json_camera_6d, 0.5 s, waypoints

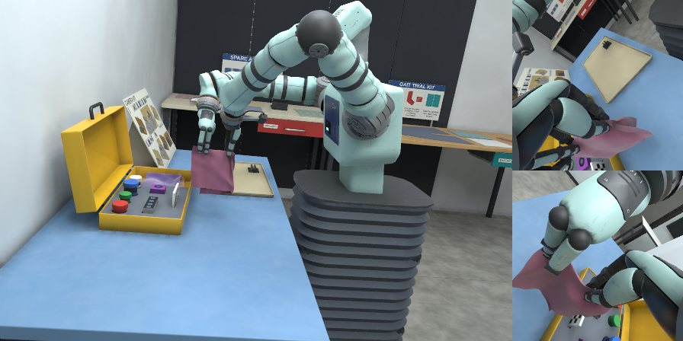R -146 -58 1221, -16 95 27, -1 27 -96, 0, tips 13 31 105, 18 42 106, 3 42 105. L -74 -51 1226, -16 95 27, 11 29 -95, 0, tips 9 -31 105, 16 -41 105, 3 -42 105. Base. Camera 488, 11 -96 -28
{"right": {"position": [-0.146, -0.058, 1.221], "rotation": [0.987, 0.157, 0.029, -0.014, 0.267, -0.964], "gripper": 0.000, "thumb": [0.013, 0.031, 0.105], "index": [0.018, 0.042, 0.106], "middle": [0.003, 0.042, 0.105]}, "left": {"position": [-0.074, -0.051, 1.226], "rotation": [0.982, 0.120, 0.145, 0.106, 0.285, -0.953], "gripper": 0.000, "thumb": [0.009, -0.031, 0.105], "index": [0.016, -0.041, 0.105], "middle": [0.003, -0.042, 0.105]}, "base": [0.000, 0.000, 0.000]}

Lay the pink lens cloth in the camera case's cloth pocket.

{"right": {"position": [-0.188, -0.083, 1.218], "rotation": [0.977, 0.214, 0.007, -0.050, 0.259, -0.965], "gripper": 0.000, "thumb": [0.014, 0.049, 0.099], "index": [0.017, 0.033, 0.101], "middle": [0.004, 0.038, 0.103]}, "left": {"position": [-0.115, -0.076, 1.224], "rotation": [0.961, 0.150, 0.230, 0.177, 0.303, -0.936], "gripper": 0.000, "thumb": [0.014, -0.047, 0.099], "index": [0.016, -0.030, 0.100], "middle": [0.004, -0.037, 0.103]}, "base": [0.000, 0.000, 0.000]}
